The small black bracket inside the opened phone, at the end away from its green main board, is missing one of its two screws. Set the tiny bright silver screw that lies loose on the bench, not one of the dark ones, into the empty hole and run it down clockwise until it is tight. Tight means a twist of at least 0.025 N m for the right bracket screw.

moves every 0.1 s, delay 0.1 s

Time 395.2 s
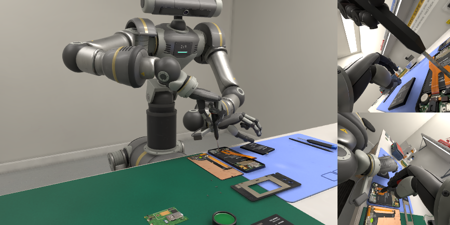C513 R529552437524597491596477513002t514532604i522547606m506545605r492536547l481535543e425506465 L561564441576557469453581534019t513476604i520445605m506445605r492466556l482468550e565549525

R500500500
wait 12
R499500499
hold
hold
hold
hold
hold
hold
hold
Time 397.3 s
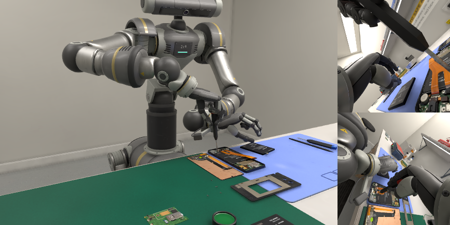C513 R529552436524597491597477513002t514532604i522547606m506545604r492536547l481535543e425506465 L561564441576557469453581534019t513476604i520445605m506445605r492466556l482468550e565549525

R500499500
R501498500
R503498500500499502500
R506498499501497505500
R507499498501497506500
R507500499501497506500
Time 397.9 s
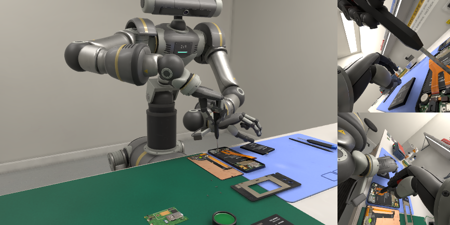C513 R530551436520598493597482516002t514532604i522547606m506545605r492536547l481535543e427505464 L561564441576557469453581534019t513476604i520445605m506445605r492466556l482468550e565549525

R506500499501497506500
R507500499501497506500
hold
hold
R500499500500500500500
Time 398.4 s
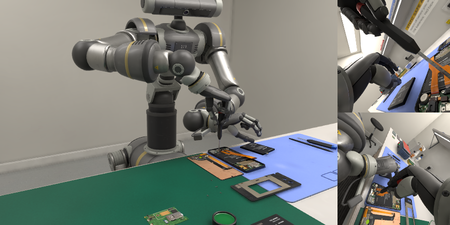C513 R533551436511599495598490519002t514532604i522547606m506545605r492536547l481535543e434504461 L561564441576557469453581534019t513476604i520445605m506445605r492466556l482468550e565549525

hold
hold
hold
R500501500500501500500
R500501500500502500500
R500502500
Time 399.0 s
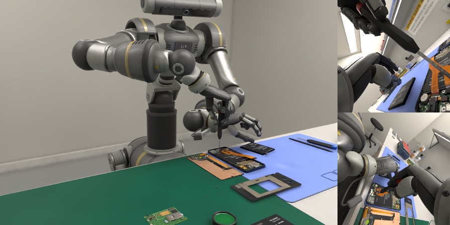C513 R533551436511599495598490519002t514532604i522547606m506545605r492536547l481535543e434504461 L561564441576557469453581534019t513476604i520445605m506445605r492466556l482468550e565549525

hold
R500502500
R500502500
hold
hold
